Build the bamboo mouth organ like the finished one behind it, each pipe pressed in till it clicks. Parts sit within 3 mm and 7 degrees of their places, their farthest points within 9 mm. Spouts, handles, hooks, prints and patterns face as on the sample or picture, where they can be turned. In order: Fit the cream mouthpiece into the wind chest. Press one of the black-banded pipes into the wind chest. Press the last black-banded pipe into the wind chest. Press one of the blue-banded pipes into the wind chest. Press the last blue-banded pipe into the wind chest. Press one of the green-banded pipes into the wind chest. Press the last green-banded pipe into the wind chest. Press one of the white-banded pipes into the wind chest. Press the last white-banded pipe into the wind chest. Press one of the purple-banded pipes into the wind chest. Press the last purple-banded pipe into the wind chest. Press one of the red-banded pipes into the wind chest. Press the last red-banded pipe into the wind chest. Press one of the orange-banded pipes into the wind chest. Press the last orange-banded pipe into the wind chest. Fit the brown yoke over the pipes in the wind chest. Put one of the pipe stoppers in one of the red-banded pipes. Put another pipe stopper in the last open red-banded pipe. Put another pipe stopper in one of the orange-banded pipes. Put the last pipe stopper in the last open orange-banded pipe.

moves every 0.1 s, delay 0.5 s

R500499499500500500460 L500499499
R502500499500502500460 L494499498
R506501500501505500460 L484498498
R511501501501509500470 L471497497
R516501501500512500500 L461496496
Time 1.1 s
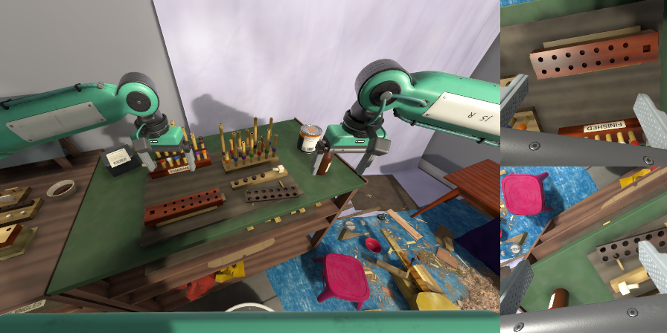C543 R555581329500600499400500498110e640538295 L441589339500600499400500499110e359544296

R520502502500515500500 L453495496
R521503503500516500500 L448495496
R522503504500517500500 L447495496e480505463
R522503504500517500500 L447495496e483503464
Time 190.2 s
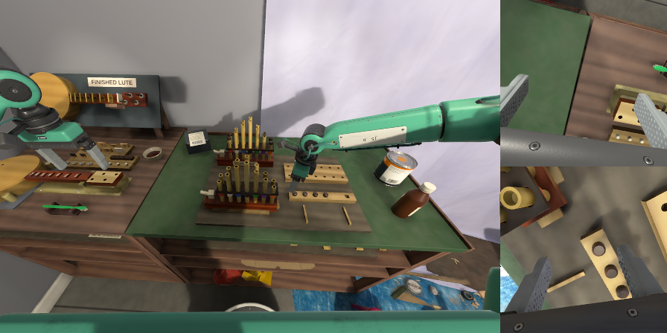C543 R540628358493600503536500593069e618531315 L381584335500600499400500499110e339552255

R501514499
R500507498
hold
R501499499
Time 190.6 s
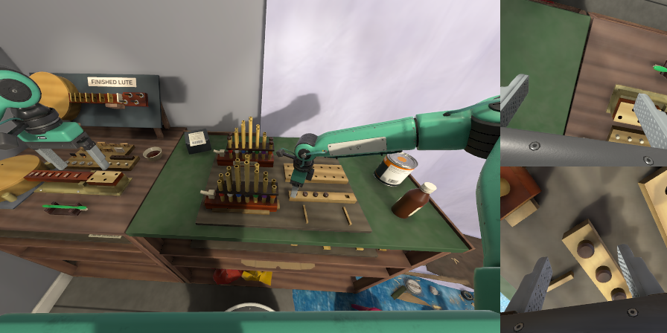C543 R545640360501600499541500591069e615540319 L382584335500600499400500499110e340552255

hold
R501499499500500500460
R501499499500500500460
R501499499500500500460
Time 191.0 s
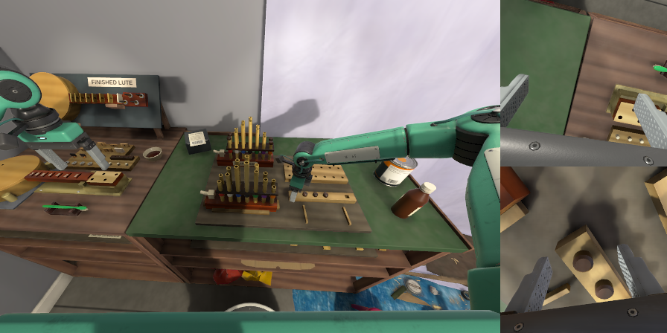C543 R545647360501600500541500591069e615545320 L381584335500600499400500499110e339552255

R501499499500500500460
R501499499500500500475
hold
hold
hold
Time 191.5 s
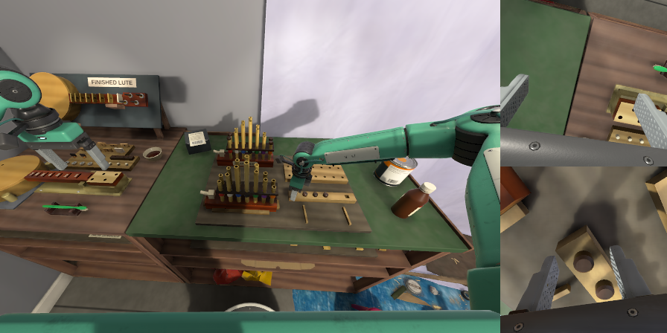C543 R545647360502600500541500591043e615545320 L381584335500600499400500499110e339552255

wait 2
R501498499
R501491499
R500484499
R495478501500501501500
R489475503500502501500
R480469507500503500500
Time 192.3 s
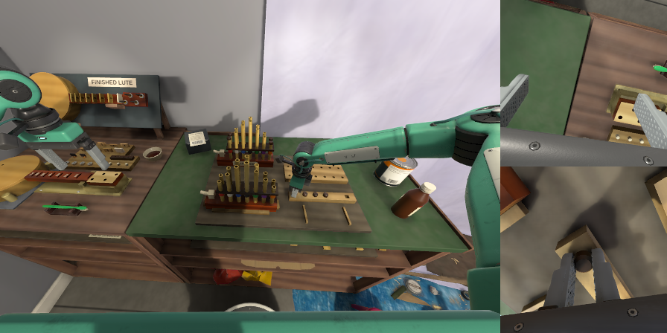C543 R545647360502600499541500591018e615545320 L381584335500600499400500499110e339552255

R472465510500505500500e477483510
R467463511500506500500e472480511
R466463510500506500500e471484511
R465463509500506500500
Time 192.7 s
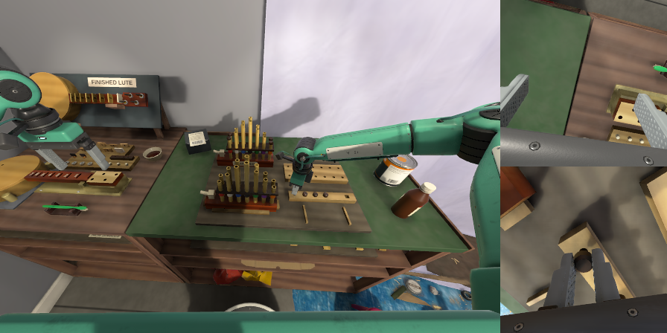C543 R544641361501600499541500591018e615542319 L381584335500600499400500499110e339552255

R464465508500507500500
R461468506500507500500
R458472503500506500500
R456474500501506500500
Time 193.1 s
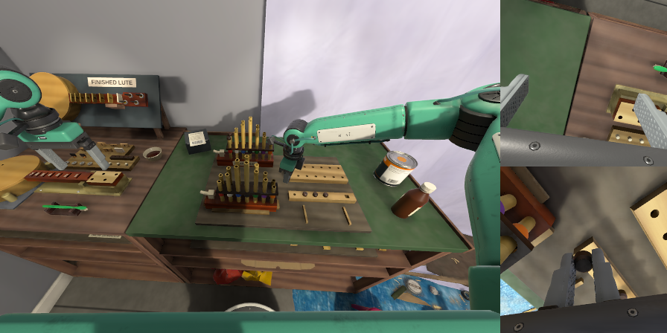C543 R533627365501600499547500588018e607534322 L381584335500600499400500499110e339552255

R455476497501506501500e461489507
R454478495500506501500e459491506
R455480493500506500500e459493504
R456486489500506500500e461495503
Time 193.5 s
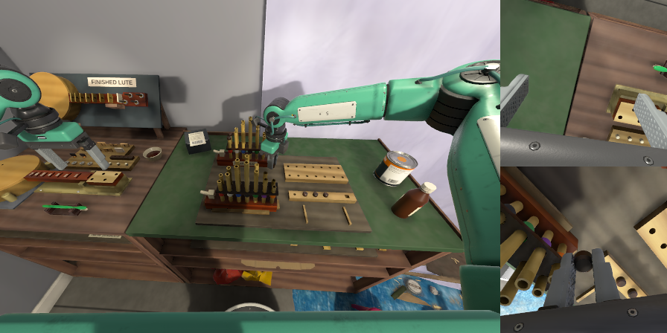C543 R517612369502600499556500583018e594528326 L382584335500600499400500499110e339552255

R458492484500506501500e464497502
R464501479500505501500
R470509478501505500500
R479516483
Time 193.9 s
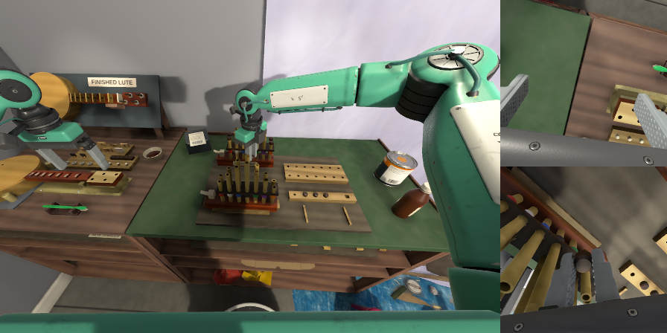C543 R497602368501600499563500577018e578523329 L382584335500600499400500499110e340552255

R487520488500502500500
R495519493
R499514497
R501508498
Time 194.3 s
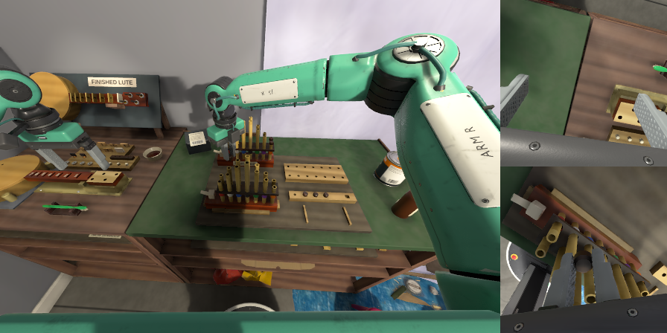C543 R478598362501600499570500572018e563521329 L382584335500600499400500499110e340552255

hold
hold
hold
hold
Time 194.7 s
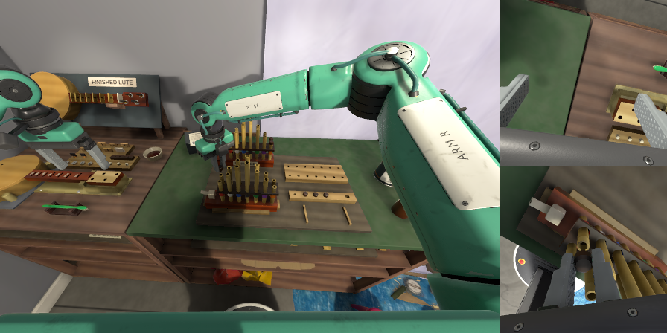C543 R471606357502600499573499569018e556524330 L382584335500600499400500499110e340552256

R502501500
R502502500
R501502499
R501502499
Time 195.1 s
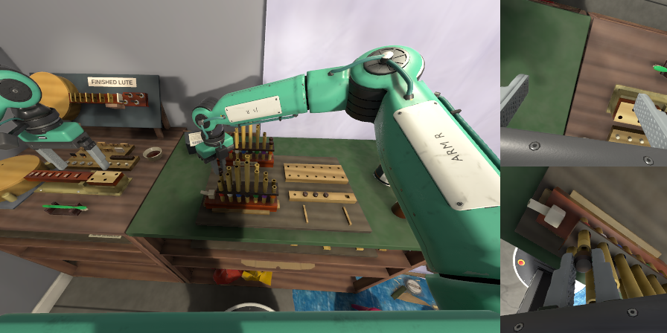C543 R471609357502600499572499569018e556525330 L382584335500600499400500499110e340552255

R501503499
R501504499
hold
hold
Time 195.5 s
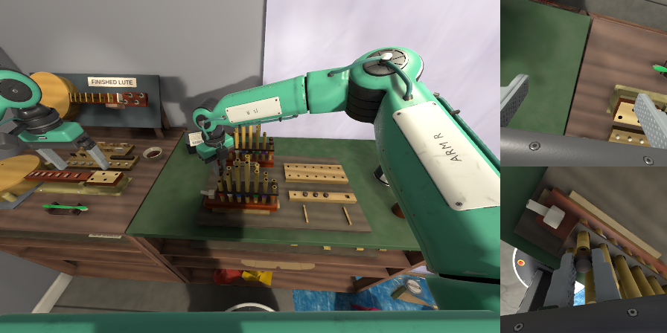C543 R471609357502600499572499569018e556526331 L382584335500600499400500499110e340552255

hold
R501502499500500501500
R501505499
R502508499
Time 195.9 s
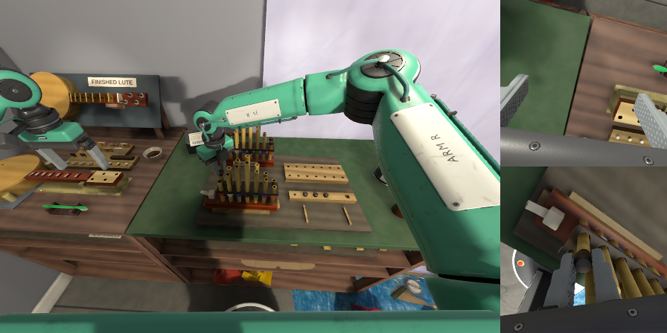C543 R471611357502600499572499569018e556526331 L382584335500600499400500499110e340552255

R502509499
R501511499
R501512499
hold
hold
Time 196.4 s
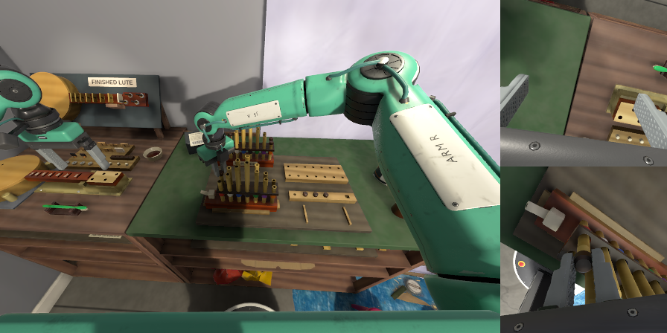C543 R471612357501600499572500569018e556527331 L382584335500600499400500499110e340552256

R501507499
R502502499
R502501499
hold
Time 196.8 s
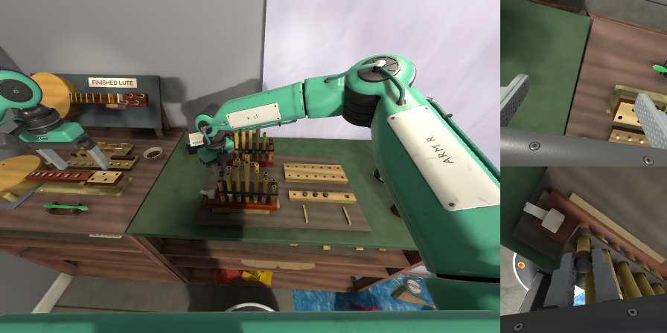C543 R471614358500600500573500569018e556528332 L382584335500600499400500499110e340552256

R501501498
hold
R501499499
hold
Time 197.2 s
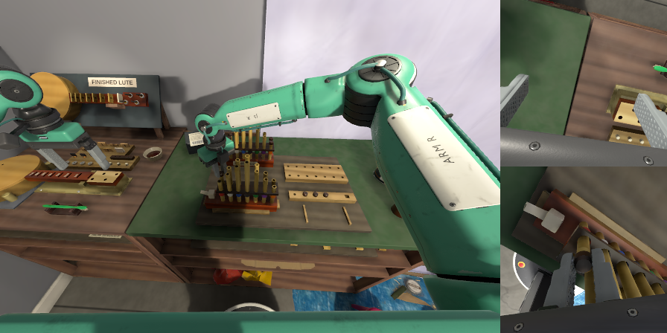C543 R471613357501600499573500569018e556528332 L382584335500600499400500499110e340552256

hold
hold
R501499499500500500511
hold
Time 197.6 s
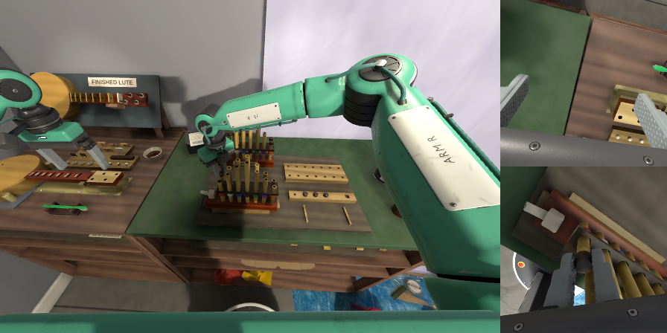C543 R471613357501600499572500569018e556528332 L382584335500600499400500499110e340552256

R501500499
hold
hold
R501498498
R501497498
